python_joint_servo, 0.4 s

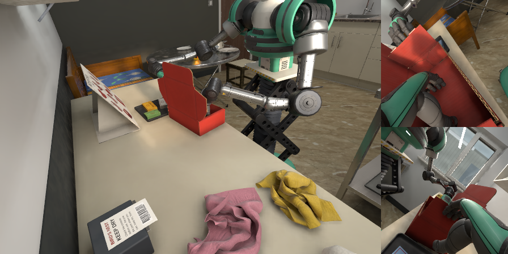R joints 50 26 -37 58 113 -99 -92, 474 -98 912, -23 52 -82, -31 76 57, 62, tips 15 8 125, 21 86 126, 4 86 125, -12 86 122, -27 88 109. L joints 13 27 -23 110 52 -75 -39, 410 88 817, 1 -1 -100, -36 93 -1, 74, tips 15 -2 124, 21 -90 125, 4 -91 125, -13 -91 121, -27 -91 108. Torso joints 289. Base. Camera 644 862 1298, -19 -82 -54, -96 28 -8
right.servo_j([0.873, 0.448, -0.648, 1.019, 1.981, -1.723, -1.610])
right.gripper.move(0.062)
right.move_thumb(0.015, 0.008, 0.125)
right.move_index(0.021, 0.086, 0.126)
right.move_middle(0.004, 0.086, 0.125)
right.move_ring(-0.012, 0.086, 0.122)
right.move_little(-0.027, 0.088, 0.109)
left.servo_j([0.221, 0.469, -0.404, 1.922, 0.905, -1.308, -0.678])
left.gripper.move(0.074)
left.move_thumb(0.015, -0.002, 0.124)
left.move_index(0.021, -0.090, 0.125)
left.move_middle(0.004, -0.091, 0.125)
left.move_ring(-0.013, -0.091, 0.121)
left.move_little(-0.027, -0.091, 0.108)
torso.move(0.289)
base.move(0.000, 0.000, 0.000)

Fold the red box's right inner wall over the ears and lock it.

right.servo_j([0.811, 0.403, -0.670, 1.086, 1.935, -1.637, -1.598])
right.gripper.move(0.059)
right.move_thumb(0.015, 0.011, 0.125)
right.move_index(0.021, 0.083, 0.125)
right.move_middle(0.004, 0.083, 0.125)
right.move_ring(-0.012, 0.083, 0.122)
right.move_little(-0.027, 0.085, 0.109)
left.servo_j([0.217, 0.465, -0.409, 1.898, 0.904, -1.295, -0.693])
left.gripper.move(0.059)
left.move_thumb(0.015, -0.007, 0.124)
left.move_middle(0.003, -0.094, 0.126)
left.move_little(-0.027, -0.094, 0.108)
